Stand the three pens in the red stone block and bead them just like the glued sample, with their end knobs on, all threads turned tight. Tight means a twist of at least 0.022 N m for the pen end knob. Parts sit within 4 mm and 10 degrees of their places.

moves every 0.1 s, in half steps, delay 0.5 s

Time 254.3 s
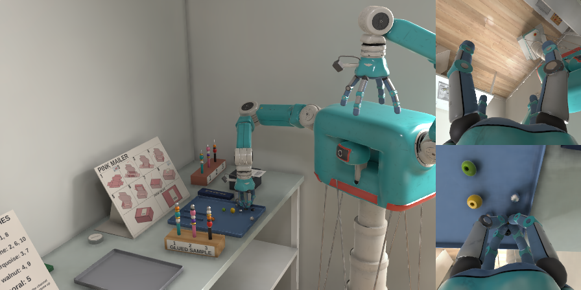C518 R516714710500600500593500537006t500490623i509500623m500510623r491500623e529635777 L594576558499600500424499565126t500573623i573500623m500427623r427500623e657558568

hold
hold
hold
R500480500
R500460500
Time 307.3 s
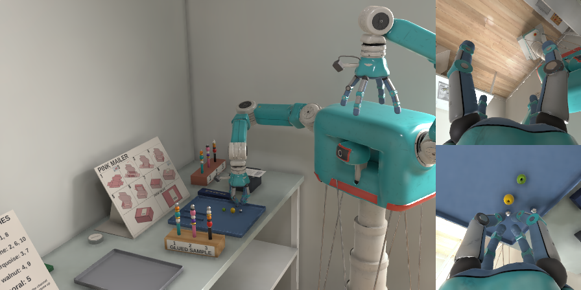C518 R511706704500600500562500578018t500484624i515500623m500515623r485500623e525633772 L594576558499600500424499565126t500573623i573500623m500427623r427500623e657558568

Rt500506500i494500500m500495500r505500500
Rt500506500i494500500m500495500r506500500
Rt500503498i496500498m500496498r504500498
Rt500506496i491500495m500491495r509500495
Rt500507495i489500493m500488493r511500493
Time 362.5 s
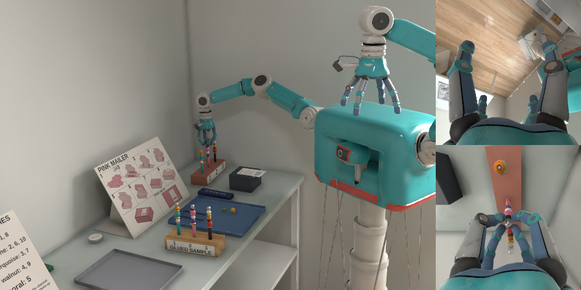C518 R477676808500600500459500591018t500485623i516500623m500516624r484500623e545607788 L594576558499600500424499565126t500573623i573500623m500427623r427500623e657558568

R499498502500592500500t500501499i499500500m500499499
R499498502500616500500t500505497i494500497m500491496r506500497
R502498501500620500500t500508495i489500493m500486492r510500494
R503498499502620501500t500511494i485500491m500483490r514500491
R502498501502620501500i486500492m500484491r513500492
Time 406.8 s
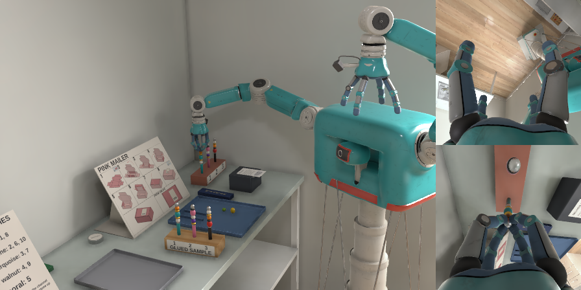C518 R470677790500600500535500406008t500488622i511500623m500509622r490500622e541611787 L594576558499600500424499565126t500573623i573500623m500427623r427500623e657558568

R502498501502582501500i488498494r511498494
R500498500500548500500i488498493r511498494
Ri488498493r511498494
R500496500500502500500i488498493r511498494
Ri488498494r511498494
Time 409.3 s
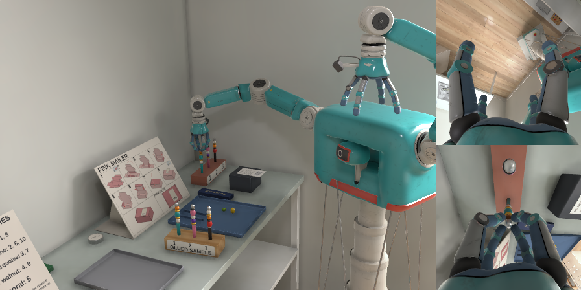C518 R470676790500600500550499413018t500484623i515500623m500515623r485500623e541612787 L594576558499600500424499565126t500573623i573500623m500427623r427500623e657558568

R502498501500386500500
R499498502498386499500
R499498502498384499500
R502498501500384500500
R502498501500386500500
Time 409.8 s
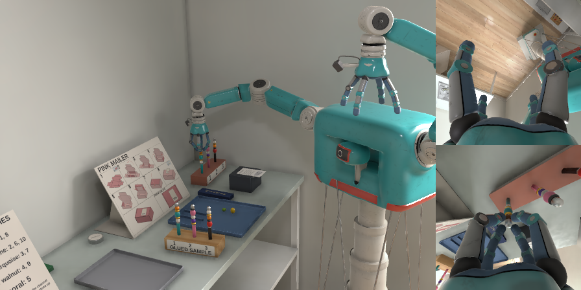C518 R470676790500600500600500502018t500484623i515500623m500515623r484500623e541612787 L594576558499600500424499565126t500573623i573500623m500427623r427500623e657558568

R502496501500386500500
R500498500500384500500e499494497
R500498500500384500500
R500496500498384499500
R502496501498386499500
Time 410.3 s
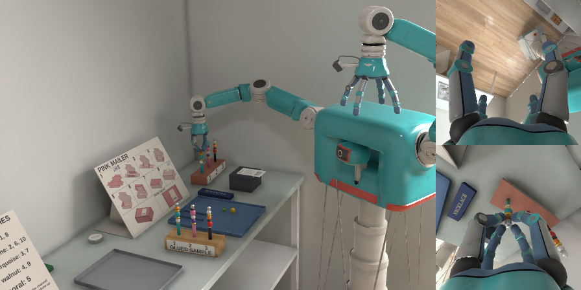C518 R470677790500600500546500589018t500484623i515500623m500515623r484500623e542612787 L594576558499600500424499565126t500573623i573500623m500427623r427500623e657558568

R502498501500386500500
R502498501500392500500t500504500i496500500m500496500r503500500
R502498501500426500500t500505500m500495500r504500500
R500498500500472500500t500505500i495500500m500495500
R500498500500536500500t500505500i495500500m500494500r504500500
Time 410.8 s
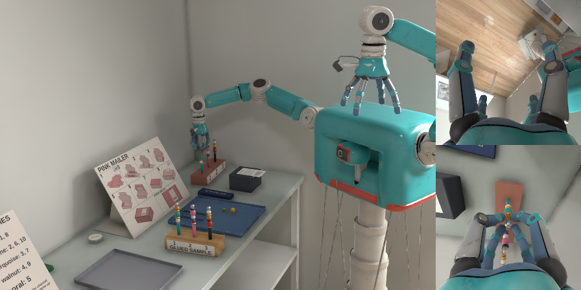C518 R470676790500600500444500583018t500484623i515500623m500515623r484500623e541612787 L594576558499600500424499565126t500573623i573500623m500427623r427500623e657558568

R500498500500588500500t500500499i495500500m500499499r504500500
R502498501500610500500t500503499i497500499m500496498r502500499
R501498503500614500500t500506497i493500496m500491495r507500496
R501498503500616500500t500510495i488500492m500486492r512500493
R502498501500616500500i487500492m500485492r513500493
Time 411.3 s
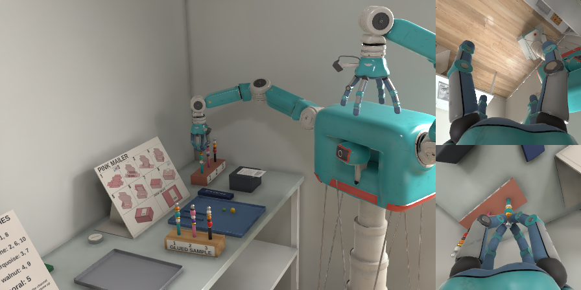C518 R470676790500600500403500523011t500488624i512500623m500512624r487500623e542612787 L594576558499600500424499565126t500573623i573500623m500427623r427500623e657558568

R500496500502616501500t500509495
R500496500502616501500
R502498501500616500500t500509495
R502498501500616500500
R502498501502616501500
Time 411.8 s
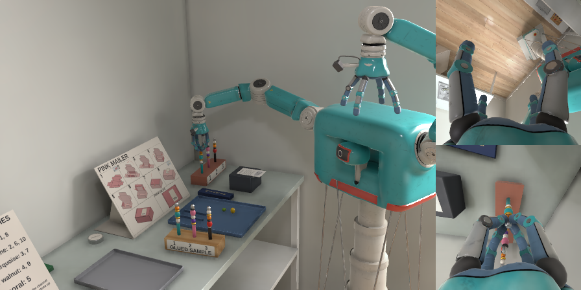C518 R470677790500600500462500593008t500489623i510500623m500511623r489500623e541612787 L594576558499600500424499565126t500573623i573500623m500427623r427500623e657558568

R500498500502614501500
R500496500500614500500
R502498501500616500500
R502498501502616501500
R502496501502616501500
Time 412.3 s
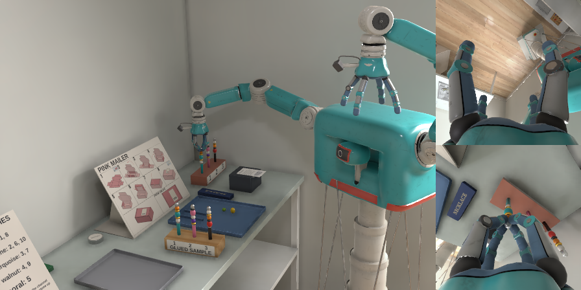C518 R470676790500600500564500577008t500490623i510500623m500511623r489500623e541612787 L594576558499600500424499565126t500573623i573500623m500427623r427500623e657558568

R500496500500616500500
R500498500500616500500
R502498501502616501500
R502498501502616501500
R500496500500616500500
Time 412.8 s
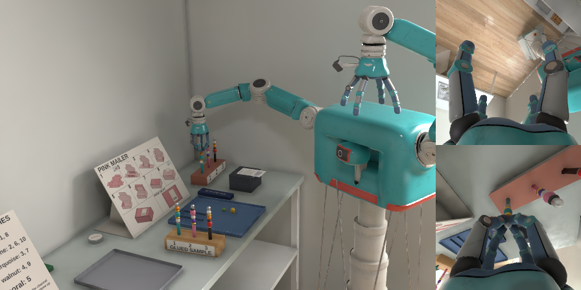C518 R470677790500600500598500481008t500490623i510500623m500511623r489500623e541611787 L594575558499600500424499565126t500573623i573500623m500427623r427500623e657558568

R500496500500614500500
R500498500500614500500
R502498501502616501500
R502498501502616501500
R501498503500608500500
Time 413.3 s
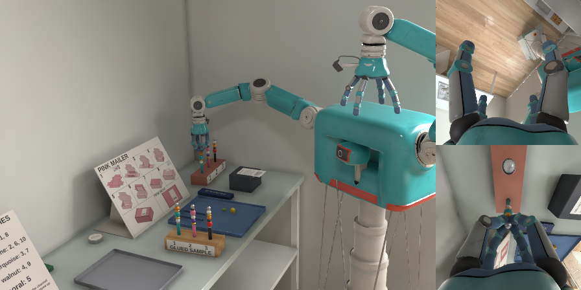C518 R470677790500600500530500405008t500490623i510500623m500511623r489500623e541611787 L594576558499600500424499565126t500573623i573500623m500427623r427500623e657558568

R501498503500568500500
R502498501500526500500
hold
Ri489500494m499486493r513500493
Rt500507497i492500496m499490495r510500495
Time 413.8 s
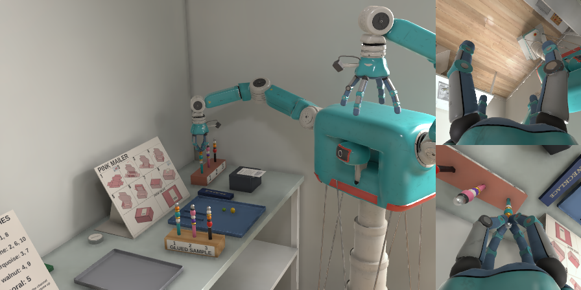C518 R470677790500600500431500428008t500490623i510500623m500511623r489500623e541611787 L594576558499600500424499565126t500573623i573500623m500427623r427500623e657558568

R500496500500498500500t500502499i497500499m500496499r503500499
R500496500500496500500t500499500i501500500m500501500r499500500
R500498500500494500500t500498500i502500500m500502500r498500500
R502498501500486500500t500497499i503500499m500503499r497500499
R502498501500450500500t500497499i503500499m500503499r497500499
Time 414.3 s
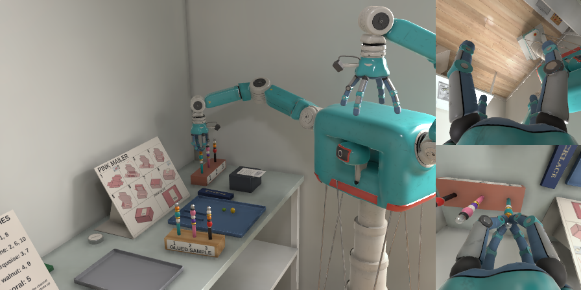C518 R470677790500600500412500452008t500490623i510500623m500511623r489500623e541611787 L594576558499600500424499565126t500573623i573500623m500427623r427500623e657558568

R502498501500410500500t500497500m500503500r497500500
R500498500498392499500i502500500m500502500r499500500
R499496502498388499500r500500501
R500498500500386500500i501500501r500500501
R502498501500386500500
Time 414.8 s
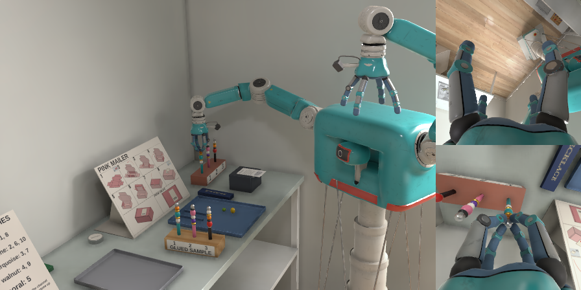C518 R470677790500600500418500443013t500487623i513500623m500513623r486500622e541611787 L594576558499600500424499565126t500573623i573500623m500427623r427500623e657558568

R502496501498386499500
R501498503498386499500
R502498501500386500500
R500498500499386502500
R500496500498386499500
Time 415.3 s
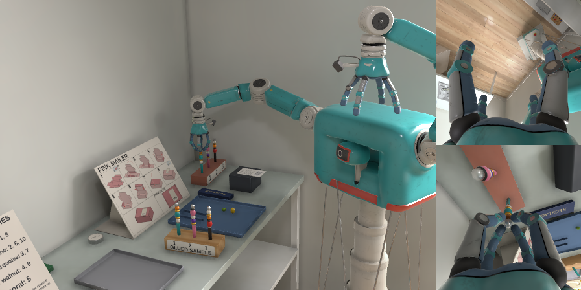C518 R470677790500600500504500400018t500484623i515500623m500515623r484500623e541611787 L594576558499600500424499565126t500573623i573500623m500427623r427500623e657558568

R502498501500386500500
R502498501500386500500
R502496501498388499500
R500498500498388499500
R500498500500386500500
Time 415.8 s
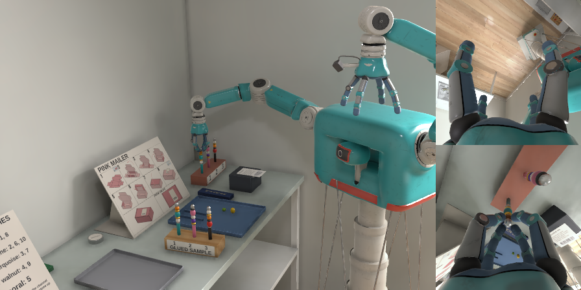C518 R470676790500600500589500455018t500484623i516500623m500516623r484500623e541611787 L594576558499600500424499565126t500573623i573500623m500427623r427500623e657558568

R500498500500386500500
R502496501498386499500
R502498501498386499500
R501498503498386499500
R500498500500386500500
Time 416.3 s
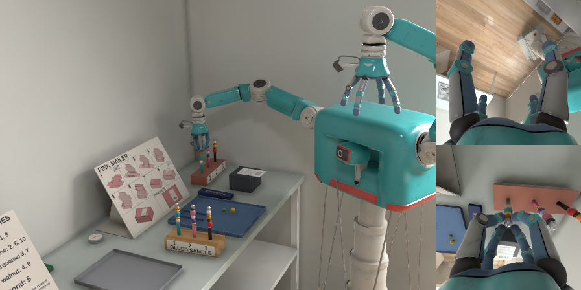C518 R470677790500600500584500555018t500484623i516500623m500516623r484500623e541612787 L594576558499600500424499565126t500573623i573500623m500427623r427500623e657558568

R500498500500386500500
R502498501498386499500
R502498501498386499500
R502498501500386500500
R500498500500394500500t500505500i495500500m500496500r505500500
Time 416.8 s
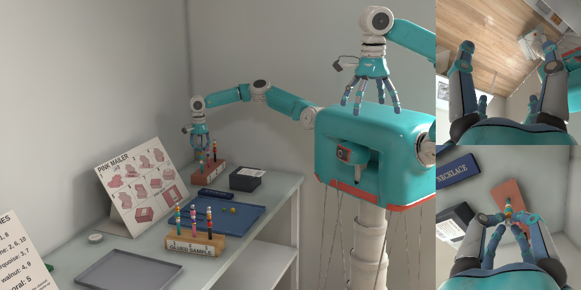C518 R470676790500600500493500600018t500484623i516500623m500516623r484500623e541612787 L594576558499600500424499565126t500573623i573500623m500427623r427500623e657558568

R502498501498428499500m500495500
R501498503t500506500i494500500m500495500r506500500
R501496503500536500500t500506500i494500500m500495500r506500500
R500498500502588501500t500502498i496500498m500497498r504500498
R500498500502612501500t500505496i491500495m500491495r509500495
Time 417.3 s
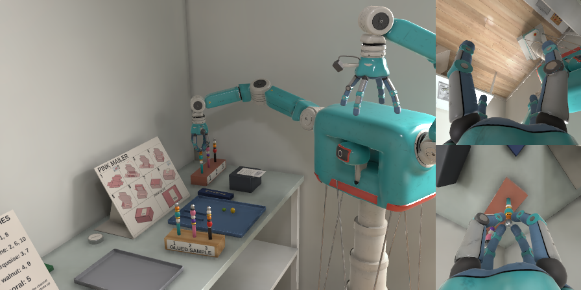C518 R470676790500600501410500543018t500485623i515500623m500515623r485500623e542612787 L594576558499600500424499565126t500573623i573500623m500427623r427500623e657558568

R500498500500616500500t500508494i487500491m500486491r513500491
R500498500500616500500t500509494i486500491r514500491
R502496501502614501500t500509495i487500492m500487493
R502496501502616501500r513500493
R502496501501616503500t500508496
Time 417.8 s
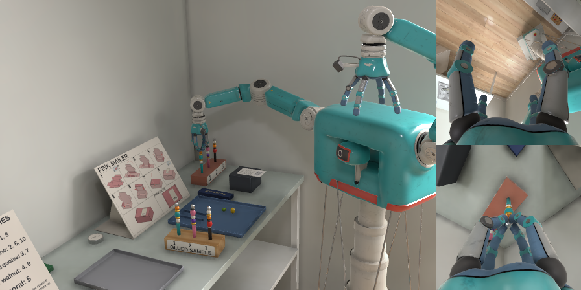C518 R470676790500600500420500560010t500489624i511500624m500512624r489500624e542613787 L594576558499600500424499565126t500573623i573500623m500427623r427500623e657558568

R502498501500616500500
R502498501500616500500
R500498500500616500500
R500498500502614501500
R502498501502614501500
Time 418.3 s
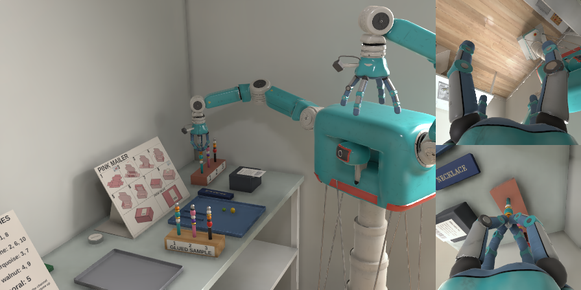C518 R470677790500600500515500599008t500490622i510500623m500511623r490500623e541612787 L594576558499600500424499565126t500573623i573500623m500427623r427500623e657558568

R502498501500616500500
R500496500500616500500
R500496500502616501500
R502498501502616501500
R502498501500616500500
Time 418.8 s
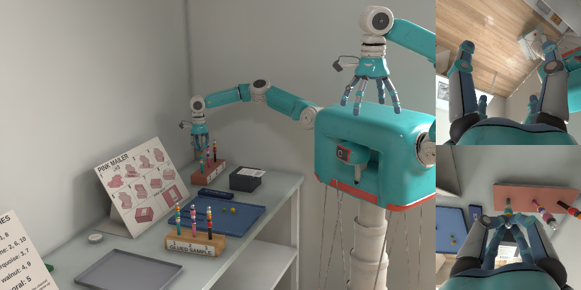C518 R470677790500600500594500534008t500490623i510500623m500511623r490500623e541612787 L594576558499600500424499565126t500573623i573500623m500427623r427500623e657558568

R502496501500616500500
R499498502500616500500
R500498500502614501500
R502498501502614501500
R502496501500616500500
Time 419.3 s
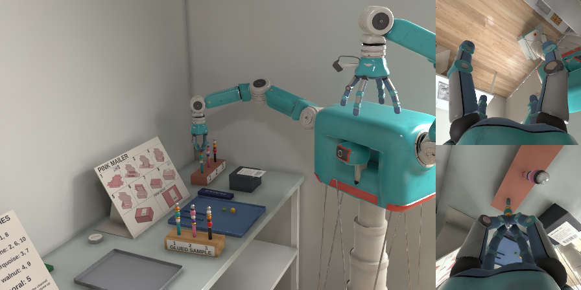C518 R470677790500600500575500434008t500490623i510500623m500511623r490500623e541612787 L594576558499600500424499565126t500573623i573500623m500427623r427500623e657558568

R500496500500616500500
R500498500500616500500
R502498501502608501500
R502496501500568500500
R502498501500526500500
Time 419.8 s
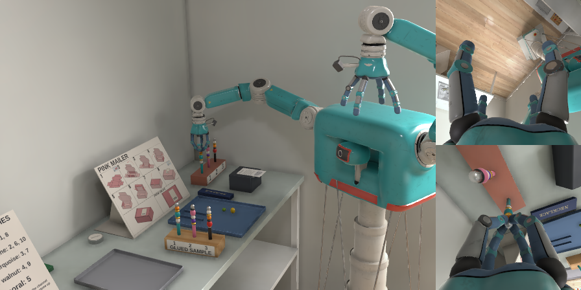C518 R470677790500600500478500403008t500490623i510500623m500511623r490500623e541611787 L594576558499600500424499565126t500573623i573500623m500427623r427500623e657558568

hold
hold
R499496502500496500500t500506497i490500495m500491495r510500495
Rt500502499i497500498m500497498r504500498
R500498500500496500500t500499500i501500500m500501500r499500500
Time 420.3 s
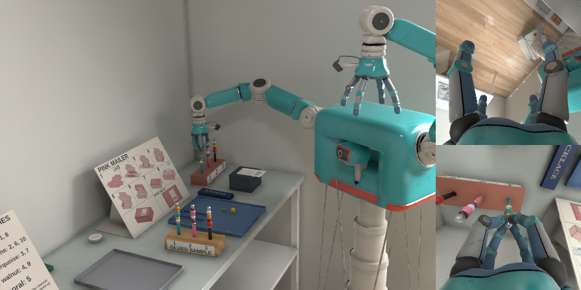C518 R470677790500600500412500452008t500490623i510500623m500511623r490500623e541611787 L594576558499600500424499565126t500573623i573500623m500427623r427500623e657558568

R502498501500488500500t500498500i502500500m500502500r498500500
R502498501500450500500t500497500i503500500m500503500r497500500
R502496501500410500500
R502496501498392499500t500498500r498500500
R500498500498388499500t500498500i502500500r498500500
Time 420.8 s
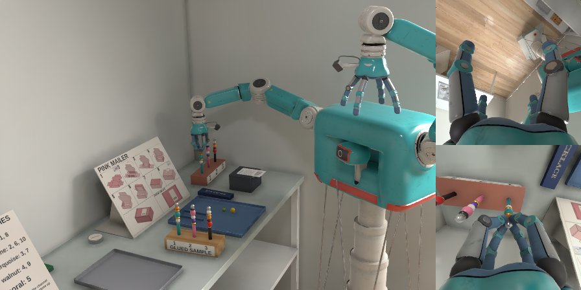C518 R470677790500600500413500451009t500489623i511500623m500512623r489500623e541611787 L594576558499600500424499565126t500573623i573500623m500427623r427500623e657558568

R500498500500388500500
R502498501500388500500m500501500
R502498501498388499500
R500498500498388499500
R500498500500388500500
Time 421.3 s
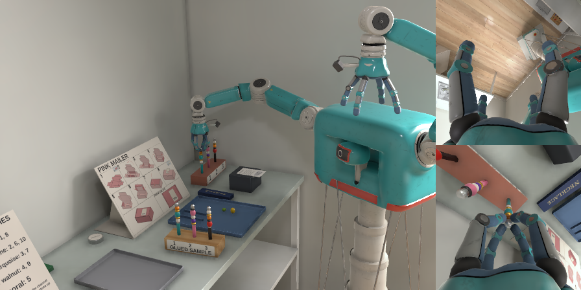C518 R470676790500600500462500408016t500486623i514500623m500515623r486500623e541611787 L594576558499600500424499565126t500573623i573500623m500427623r427500623e657558568

R502498501500388500500
R502496501498388499500
R502496501498388499500
R500498500499388502500
R500498500499388502500
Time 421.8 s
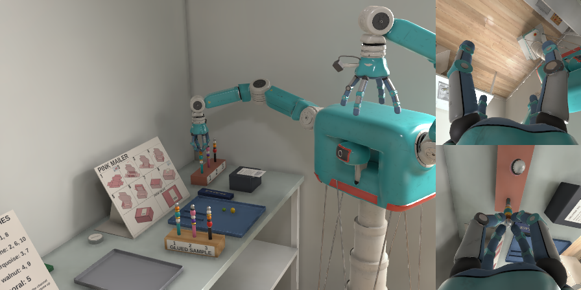C518 R470677790500600500561500420018t500485623i515500623m500516623r485500623e541612787 L594576558499600500424499565126t500573623i573500623m500427623r427500623e657558568

R502498501498388499500
R502498501498388499500
R500498500500388500500
R500498500500388500500e499496497
R502498501500388500500
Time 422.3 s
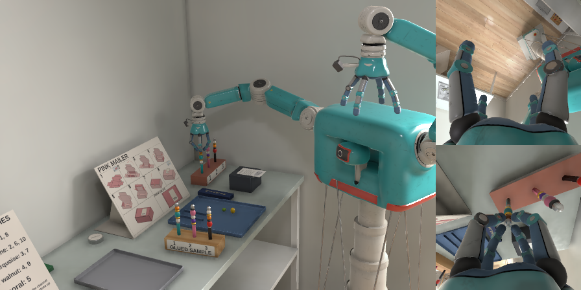C518 R470677790500600500599500512018t500485623i516500623m500516623r485500623e541612787 L594576558499600500424499565126t500573623i573500623m500427623r427500623e657558568

R502496501500388500500
R501498503500388500500
R499498502498388499500
R500498500498388499500
R502498501500388500500
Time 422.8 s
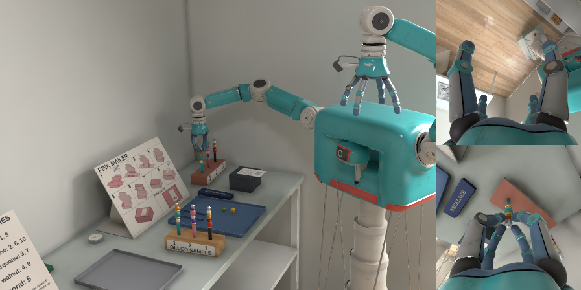C518 R470677790500600500540500592018t500485623i516500623m500516623r485500623e541612787 L594576558499600500424499565126t500573623i573500623m500427623r427500623e657558568

R502496501500388500500
R502496501498396499500t500504500i496500500m500497500r504500500
R500498500498428499500i495500500m500496500r505500500
R500498500500472500500t500505500i495500500m500496500r505500500
R500498500502536501500t500505500i495500500m500495500r506500500
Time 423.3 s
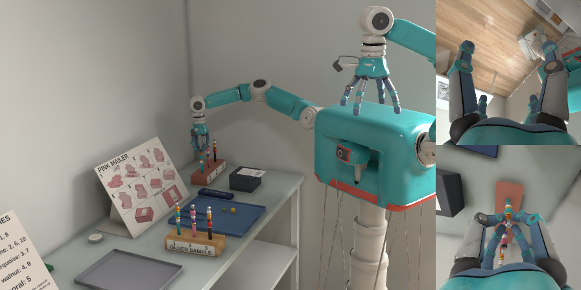C518 R470677790500600500441500581018t500485623i516500623m500516623r485500623e541612787 L594576558499600500424499565126t500573623i573500623m500427623r427500623e657558568

R502498501500588500500t500501500i499500500m500497500r501500500
R502498501500610500500t500503498i494500497m500495497r506500497
R501498503500612500500t500506496i489500493m500490494r511500493
R500498500502612501500t500509494i486500491m500487492r515500491
R500498500502614501500t500508495i487500492r514500492
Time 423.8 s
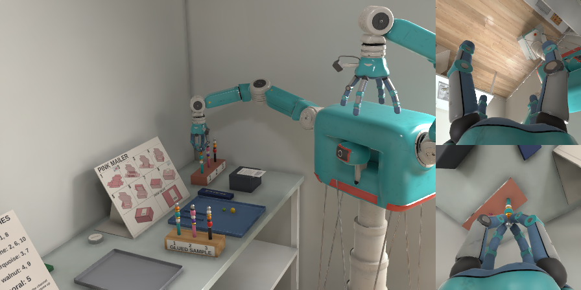C518 R470677790500600500406500534011t500489623i512500624m500513623r488500624e542612787 L594576558499600500424499565126t500573623i573500623m500427623r427500623e657558568

R502498501500614500500i487500493
R502496501500614500500m500489494
R502496501500614500500
R500498500502614501500
R499498502502614501500
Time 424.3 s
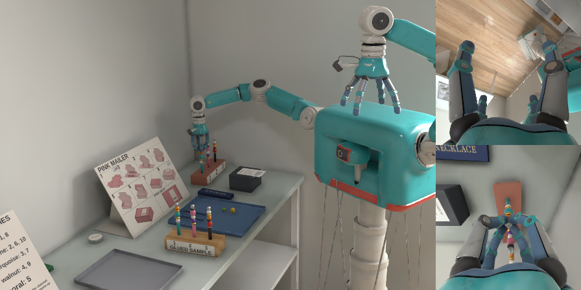C518 R470677790500600501478499598008t500490622i511500623m500511622r490500623e541612787 L594576558499600500424499565126t500573623i573500623m500427623r427500623e657558568

R502498501502614501500
R502498501500614500500
R502496501500614500500
R500498500502614501500
R500498500502614501500
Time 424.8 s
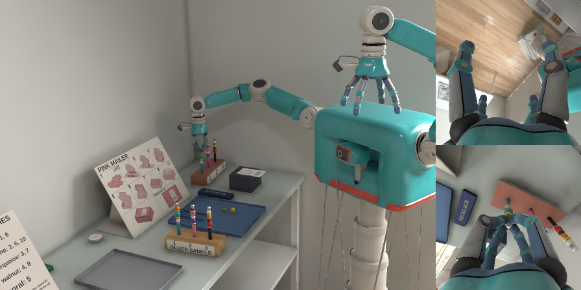C518 R470677790500600500575499567008t500490622i511500623m500511622r490500623e541612787 L594576558499600500424499565126t500573623i573500623m500427623r427500623e657558568

R502496501500614500500
R502496501500614500500
R500498500502614501500
R502498501502614501500
R502498501500614500500
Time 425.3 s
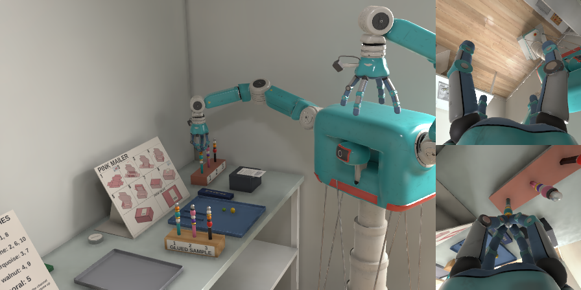C518 R470677790500600500595500468008t500490622i511500623m500511622r490500623e541612787 L594576558499600500424499565126t500573623i573500623m500427623r427500623e657558568

R502498501500614500500
R500498500500614500500
R500496500502614501500
R501498498502614501500
R500498500500608500500
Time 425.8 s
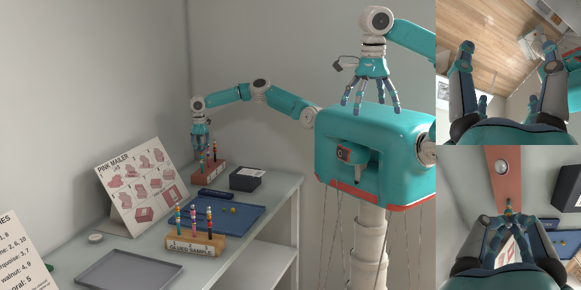C518 R470677790500600500518500402008t500490622i511500623m500511622r490500623e541611787 L594576558499600500424499565126t500573623i573500623m500427623r427500623e657558568

R500498500500568500500
R500498500500526500500
hold
hold
Rt500505498i490500495m501491496r509500495
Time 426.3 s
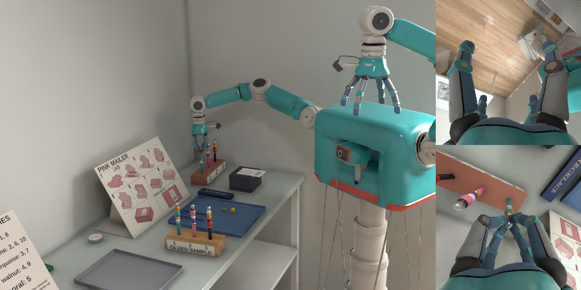C518 R470677790500600500424500435008t500490622i511500623m500511622r490500623e541611787 L594575558499600500424499565126t500573623i573500623m500427623r427500623e657558568

Rt500502499i496500498m500497498r503500498
R502496501t500499500i501500500m500501500r499500500
Rt500498500i502500500m500502500r498500500
Rt500497500i503500500m500503500r497500500
Rt500497500i503500500m500503500r497500500
Ri503500500r497500500
Rt500498500r497500500
hold
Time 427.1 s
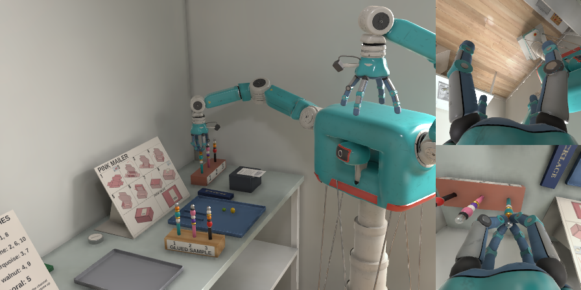C518 R470677790500600500412500452010t500489623i512500623m500512622r489500623e541611787 L594576558499600500424499565126t500573623i573500623m500427623r427500623e657558568

R500492500t500498500m500501500r498500500
R500482500
R501458498
R503436491t500495501i505500500m500505501r495500500
R508434463t500487501i513500500m500513501r487500500
R516444434t500486500i515500500m500515500r485500500
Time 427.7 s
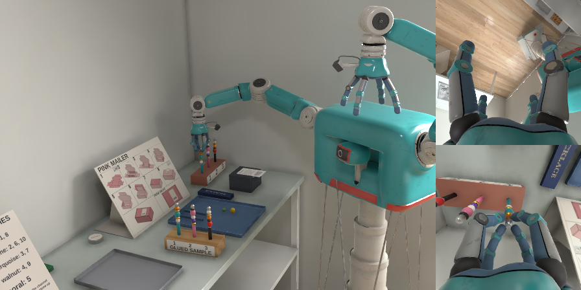C518 R470677790500600500412500452018t500485623i516500623m500516623r485500623e541611787 L594576558499600500424499565126t500573623i573500623m500427623r427500623e657558568

R521452412
R521456406
R516466425m500503500
R511480455r499500500
R506490481
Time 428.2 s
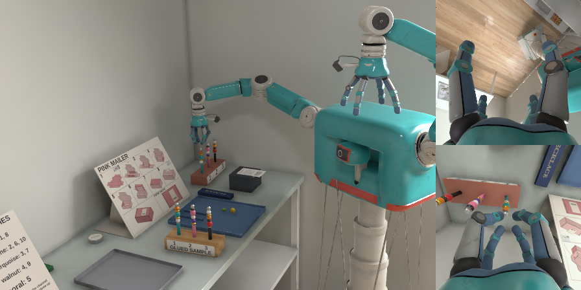C518 R471665787500600500412500452028t500479623i520500623m500520623r480500623e543606786 L594575558499600500424499565126t500573623i573500623m500427623r427500623e657558568

hold
hold
R500498500
hold
hold
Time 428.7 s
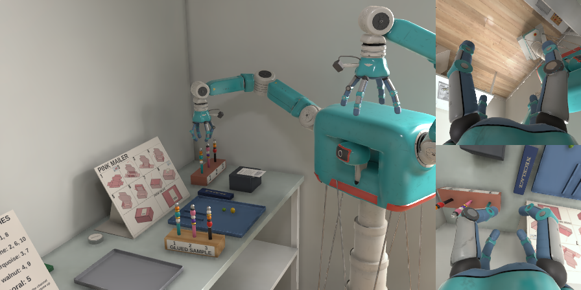C518 R475656767500600501412500452050t500469623i532500623m500531623r468500623e545602786 L594576558499600500424499565126t500573623i573500623m500427623r427500623e657558568

hold
hold
hold
hold
hold
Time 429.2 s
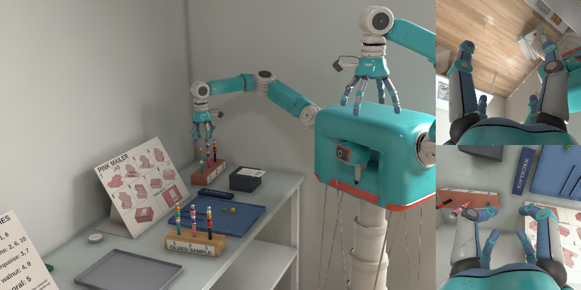C518 R475656766500600500412500452050t500469623i532500623m500532623r468500623e544602786 L594576558499600500424499565126t500573623i573500623m500427623r427500623e657558568

hold
hold
hold
hold
hold
